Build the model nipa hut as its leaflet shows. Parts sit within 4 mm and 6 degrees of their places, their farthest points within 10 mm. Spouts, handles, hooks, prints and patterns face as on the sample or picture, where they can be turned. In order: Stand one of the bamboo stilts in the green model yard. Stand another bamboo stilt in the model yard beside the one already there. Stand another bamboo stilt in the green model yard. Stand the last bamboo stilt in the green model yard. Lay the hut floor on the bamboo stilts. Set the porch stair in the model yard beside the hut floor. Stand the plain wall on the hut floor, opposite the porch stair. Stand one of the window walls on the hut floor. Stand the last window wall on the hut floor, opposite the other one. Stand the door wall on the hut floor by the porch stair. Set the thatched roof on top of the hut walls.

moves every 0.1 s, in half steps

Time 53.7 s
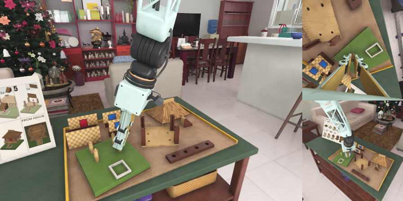C523 R477593373467594508476499403011e530414309

R498512498
R500502498500500498514
R500500498
hold
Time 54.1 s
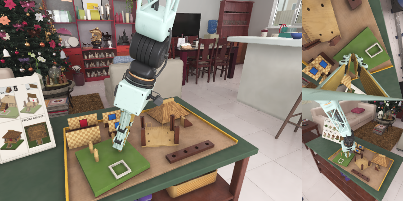C523 R477593373468594508476500403016e530414309

hold
hold
hold
hold
hold
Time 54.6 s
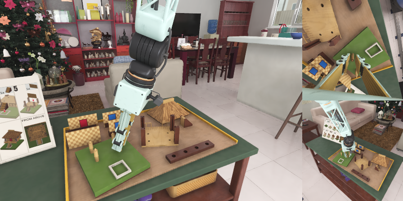C523 R477593373468594507476499403025e529414309

R500490500500500500510
R500476500
R502446502
R506426505500498500500
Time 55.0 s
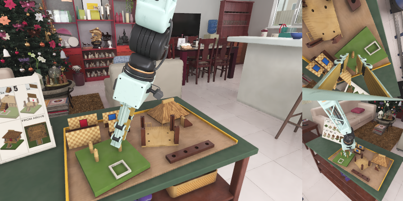C523 R477585374468594508476500403035e531411305

R525426516498488500500
R547444530498478500500
R570472549500468500500
R583488554500464502500
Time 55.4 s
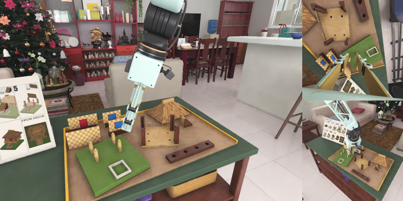C523 R488575380467594503493500400035e539406303

R572506550500468502500
R553514534500476502500
R527518516
R510520505
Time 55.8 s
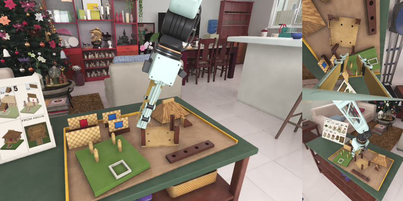C523 R497577386465594497507499400035e546411311

R500512500502500498500
hold
hold
R500500500500500500500
hold
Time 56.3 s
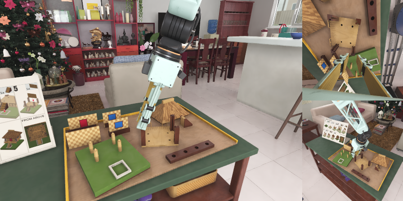C523 R497579386466594498507500400035e546412312

hold
R500506500
R502514500
R500530500
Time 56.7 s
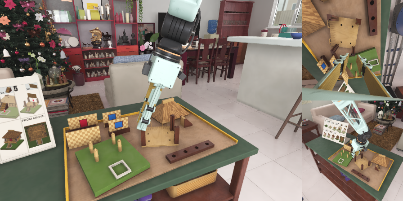C523 R497580386466594498507500400035e546412313

R500542500
R500550500
R502548500
R500536500
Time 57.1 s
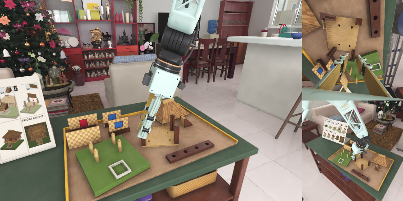C523 R497589386466594497507499400035e544417318

R500520500
hold
hold
hold
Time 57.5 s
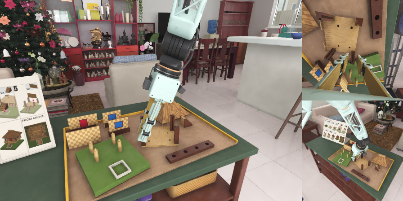C523 R497592386466594498507500400035e544418319

R498500500500500500465
hold
R500500500
hold
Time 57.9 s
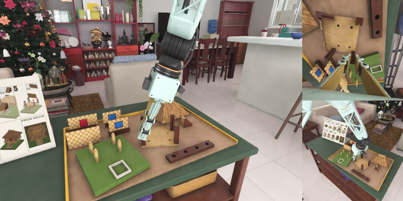C523 R497592386466594497507500400016e544419319

hold
hold
hold
hold
R500494500
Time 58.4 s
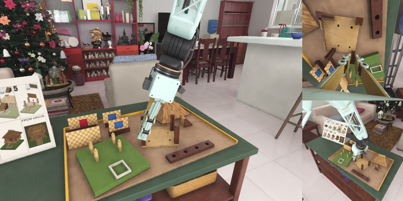C523 R497592386466594497507500400016e544418319

R500484500
R498460500500504498500
R496438500498512496500
R490424503493526493500
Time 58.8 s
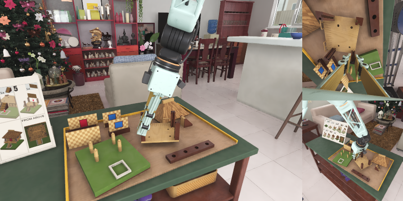C523 R497585386466594498503499400016e545414315

R484426503491538489500
R482440503489542487500
R482460503491542489500
R484476503493540491500
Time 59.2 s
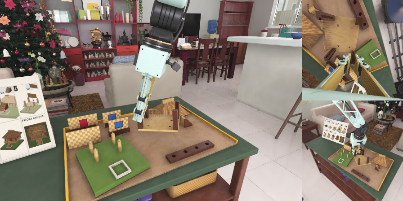C523 R493572387474597500474493404016e542408306

R484480501495538490500
R486482503495538490500
R486490503495538490500
R484498503495538492500
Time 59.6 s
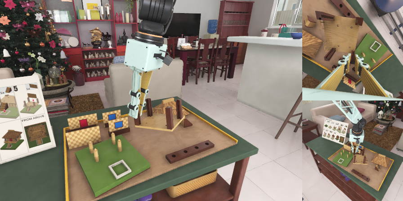C523 R490569388480598502449492415016e538407303

R484500503497538492500
R486500503499538492500
R484500501499538492500
R486500501499540492500
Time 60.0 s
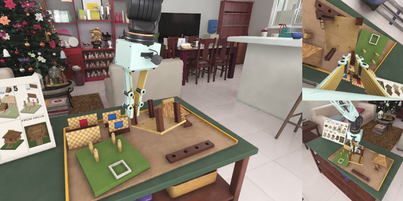C523 R487569388487599505427494432016e533407302

R486500503499540492500
R486500503501538492500
R486500503501538492500
R484500501501538492500
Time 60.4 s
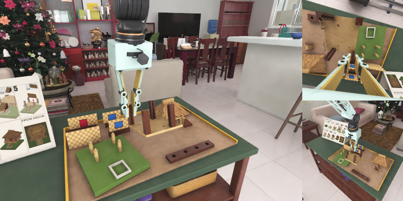C523 R485569389494599508411498455016e529408301

R484500503504540494500
R486500503504540494500
R486500501504538494500
R486500501504538494500
